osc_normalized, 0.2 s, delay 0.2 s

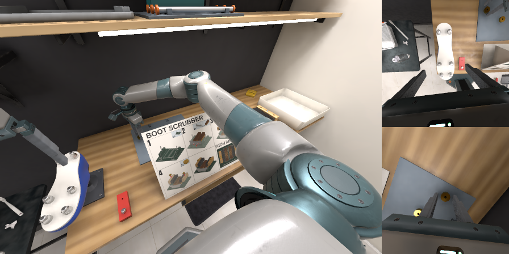R 712 -84 35, 0 0 -100, 97 25 0, 47. L 469 202 290, 0 0 -100, 0 -100 0, 128. Base. Camera 124 -46 590, 59 -41 -69, -57 -83 0

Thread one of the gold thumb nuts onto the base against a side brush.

[0.000, 0.000, 0.000, 0.000, 0.000, 0.000, 0.26, 0.000, 0.000, 0.000, 0.000, 0.000, 0.000, -1.00, 0.000, 0.000, 0.000]
